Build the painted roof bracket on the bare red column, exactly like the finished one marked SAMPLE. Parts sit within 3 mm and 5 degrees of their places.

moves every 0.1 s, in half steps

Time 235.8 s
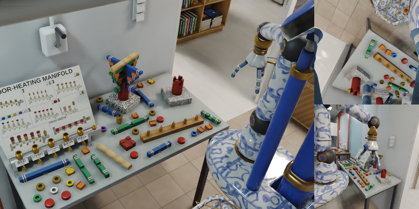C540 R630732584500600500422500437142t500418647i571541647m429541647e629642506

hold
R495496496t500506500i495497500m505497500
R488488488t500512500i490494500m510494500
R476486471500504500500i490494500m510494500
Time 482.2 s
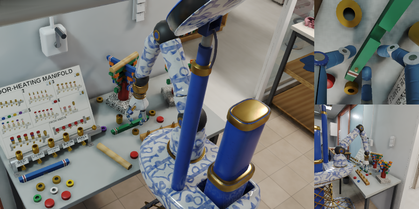C540 R505799577500600500441500581040t500472646i524514646m476514646e525662549

hold
Rt500503500i498499500m502499500
Rt500505500i496498500m504498500
hold
Rt500505500i496498500m504498500
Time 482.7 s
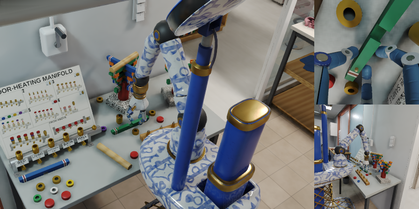C540 R505799577500600500441500581032t500477646i521512646m479512646e525662549

Rt500505500i496498500m504498500
Rt500505500i496498500m504498500
Rt500501500i496498500m504497500
Rt500499500i501500500m504497500
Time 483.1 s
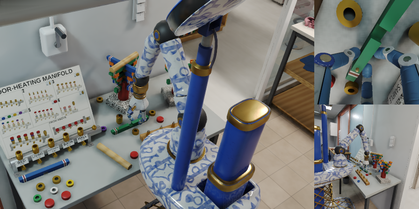C540 R505798577500600500441500581025t500479647i517511647m483511647e525662549

Rm504496500
Ri502500500m504496500
Rt500508497i492494497m507495496
Rt500522489i475485485m522486484
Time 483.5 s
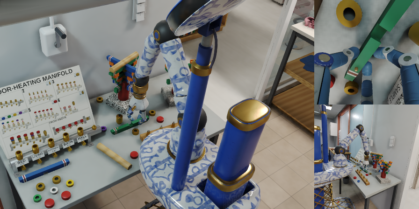C540 R505798577500600500441500581021t500479647i516510646m487509646e525662549

Rt500532480i464479472m533480471
Rt500534477i469479472m531478470
Rt500533478i474480474m527479473
Rt500533479
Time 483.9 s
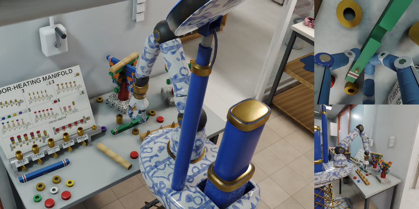C540 R505799577500600500441500581010t500481645i506509642m496509642e525662549

R500500500
R500496500
R500490500
R500484500
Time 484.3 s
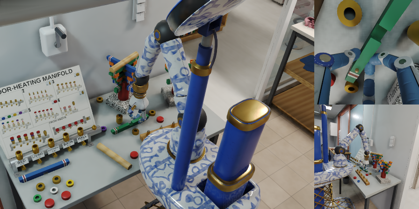C540 R505797577500600500441500581010t500481645i506509642m496509642e525661548

R500478500
R500472500
R500470500
R500472500
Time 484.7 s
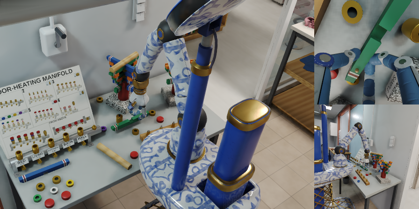C540 R504791577500600500441500581010t500481645i506509642m496509642e528658544

R500478500
R500486500
hold
hold
hold
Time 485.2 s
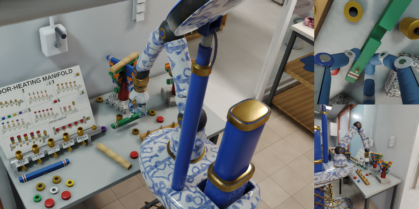C540 R504788577500600500441500581010t500481645i506509642m496509642e529656542

R509490500501502498500
R517478501499504497500
R526462501497506496500
R535446506497508496500
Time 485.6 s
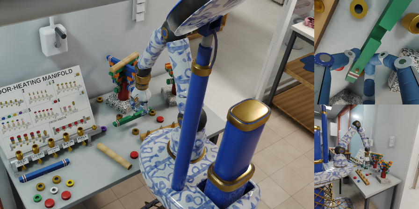C540 R508784577501600500443501582010t500481645i506509642m496509642e532653539

R549426510498512495500
R559410515498514495500
R564402524498512495500
R564402533497510496500
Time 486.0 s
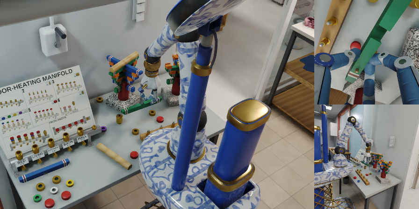C540 R519766580504600498451503587010t500481645i506509642m496509642e542646528

R563406545497506501500
R561410558
R561416571498500504500
R560426579497500505500
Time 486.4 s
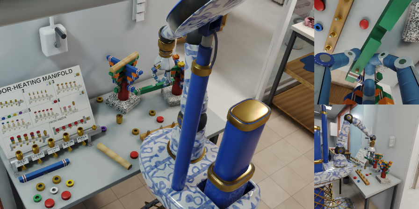C540 R533746591502600497453503588010t500482645i506509642m496509642e549644523

R563436586499502506500
R566444589499502506500
R569454593500506504500
R571466598503508504500
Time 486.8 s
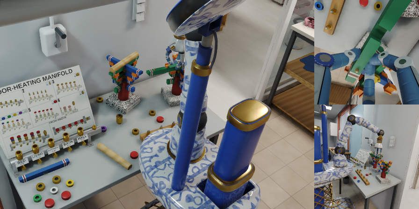C540 R546733609497600496455502589010t500482645i506509642m496509642e550647533

R572486601505512503500
R571504598507514503500
R561526586509514504500
R549538570508510502500
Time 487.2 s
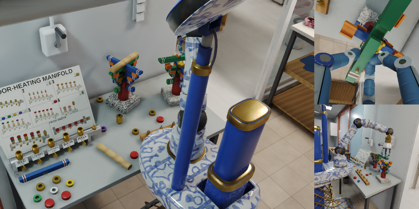C540 R561733628494600500463498593010t500482645i506509642m496509642e553655549

R532536549507504499500
R518528528
R507516512
hold
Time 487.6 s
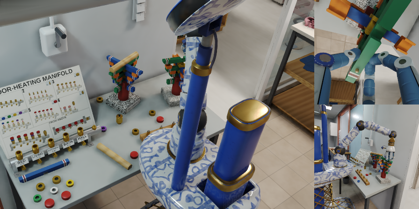C540 R566739635495600503465496593010t500482645i506509642m496509642e554659555

R501502503502502501500
R500500500
hold
R500504500503500499500
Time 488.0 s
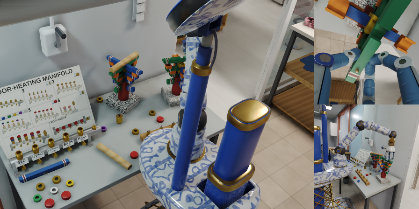C540 R566739635495600503465495594010t500482645i506509642m496509642e554659555

R499510502503502499500
R499510502
R499510502
R500508500
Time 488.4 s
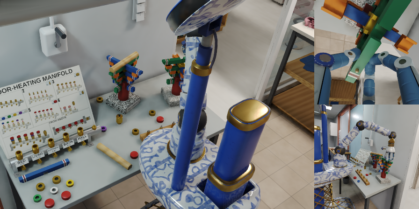C540 R566740636495600505466494594010t500482645i506509642m496509642e554659555

R500506500
R501504498
hold
R502502496
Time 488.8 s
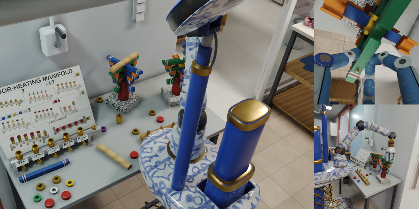C540 R566741636495600505466494594010t500482645i506509642m496509642e554659555

hold
R500504500498500499500
R499506502495500497500
R498506504491500496500
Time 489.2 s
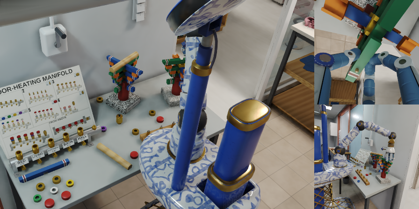C540 R566742635496600503466496594010t500482645i506509642m496509642e554660556

R498508504491500496500
R498508504493500497500
R499508502495500497500
R500500500502500501500
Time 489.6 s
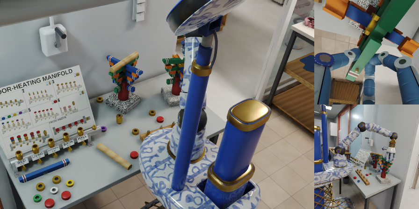C540 R566742636498600498466502594010t500482645i506509641m496509642e553662559

hold
hold
hold
R500502500
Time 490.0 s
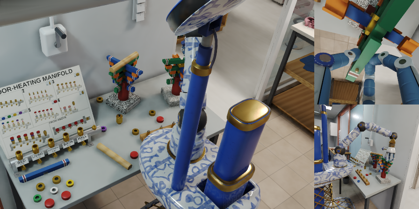C540 R566742636497600499466500594010t500482645i506509641m496509642e554661558

hold
hold
R498498499
R499496497503500499500
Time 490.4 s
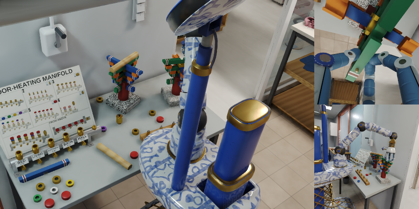C540 R566741636497600499466500594010t500482645i506509642m496509642e554661558

R499494497509500495500
R500494496512500494500
hold
R500500500503500499500
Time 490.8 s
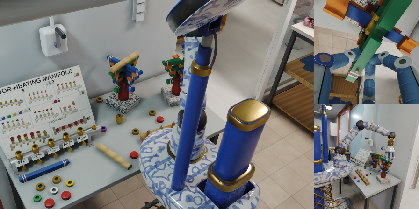C540 R566740635500600505466495594010t500482645i506509642m496509642e553658554

hold
hold
hold
R501502503498500504500
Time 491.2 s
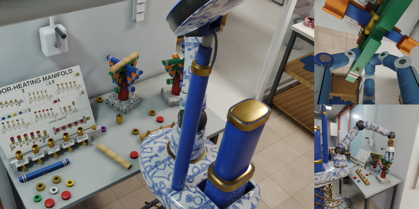C540 R566740636500600505466495594010t500482645i506509642m496509642e553658554

R500504504
R501504503498500504500
R500504500
R501504498
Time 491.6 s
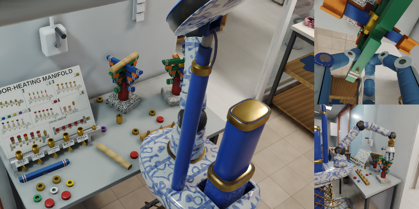C540 R566741636498600504466495594010t500482645i506509642m496509642e553659555

R500502496
R501502494
R501504498
R501504503496500498500
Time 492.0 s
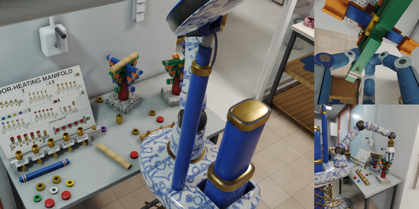C540 R566742635498600504466495594010t500482645i506509642m496509642e553659555

R498504504493500497500
R498504504491500496500
R499506502493500497500
R499506502494500499500
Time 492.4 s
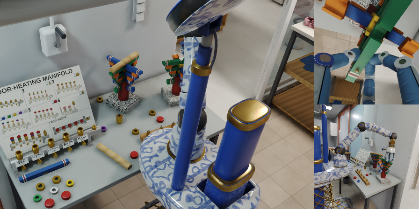C540 R566742636501600499466502594010t500482645i506509642m496509642e552661558

R499504502494500499500
hold
hold
hold
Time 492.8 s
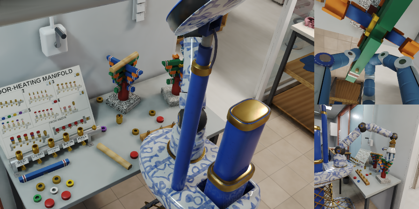C540 R566743636501600496466504594010t500482645i506509642m496509642e552663559

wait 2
Rt500519490i484487488m516487487
Rt500502499i498499499m502499499
Rt500499500i501500500m499500500
Rt500499500i501501500m499501500
Rt500499500i501501500m499500500
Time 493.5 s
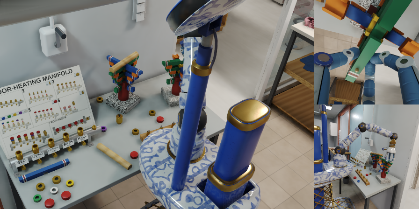C540 R566742636501600496466504594015t500479646i508511643m494511643e552663559

Rt500498500i501501500m498501500
Rt500493500i508503502m490503502
Rt500492500i511503503m485504503
Rt500495500i512502503m486503503
Rt500500501i509501502m491501502
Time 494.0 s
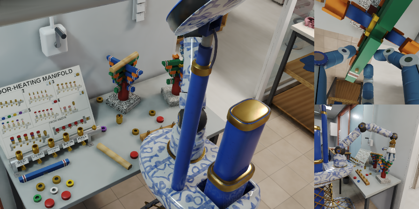C540 R566743636501600496466504594033t500471646i517513645m482514645e552663559

hold
Ri503500501
Ri502500501
hold
Rm499500500
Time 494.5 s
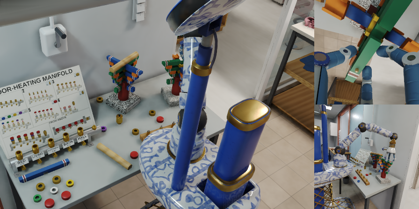C540 R566743636501600496466504594037t500473647i523513647m478514646e552663559

R500492500
R499470497
R488452488500502500500
R470440470499502502500
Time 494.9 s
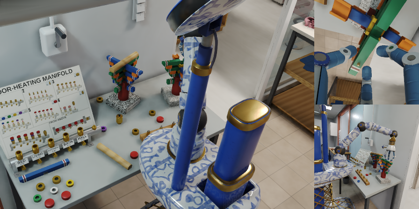C540 R564735634501600497467503594037t500473647i523513647m477514646e552661557

R447446448500502504500t500499500i501500500m499500500
R429464426497500505500
R420486413497498505500
R418502408496494503500
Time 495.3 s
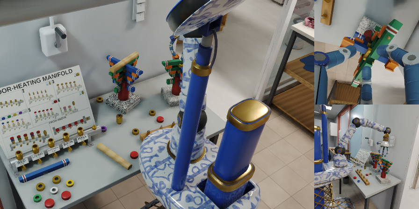C540 R549729619497600497466502594039t500472647i524513647m476514646e549652543

R417514405496492503500
R416522407496490503500
R418526408496490503500
R418528408497488501500
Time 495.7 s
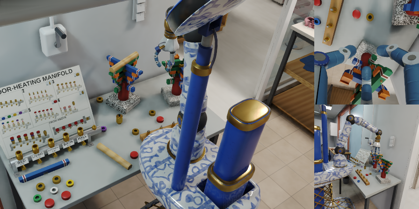C540 R533733602496600495461503592039t500472647i524514647m476514646e548646528

R417530410497488501500
R417530410497490501500
R416530411498490499500
R416532411500490500500
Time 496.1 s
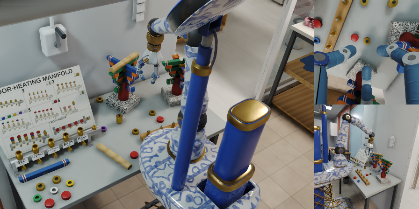C540 R513739581497600495453504588039t500472647i524514647m476514646e548644518

R418532412500490500500
R418532412500490500500
R415532413499490497500
R414534415499490497500
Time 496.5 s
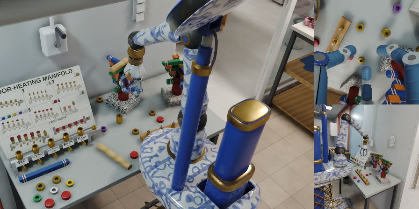C540 R495746562500600495447504585039t500472647i524513647m476514646e546643515

R414534415501490498500
R414534415500490500500
R414534415500492500500
R413536417501492498500
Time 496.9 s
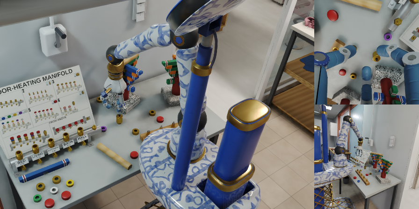C540 R477753545502600496441504581039t500472647i524514647m476514646e538645517

R412538419501492498500
R412538419501492498500
R412540419498492499500
R412542419498494499500
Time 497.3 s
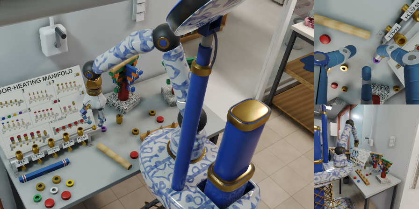C540 R458761527505600497437506577039t500472647i524514647m476514646e523650519

R412546420500496500500
R413550423
R414558428501500503500
R416568434501504503500
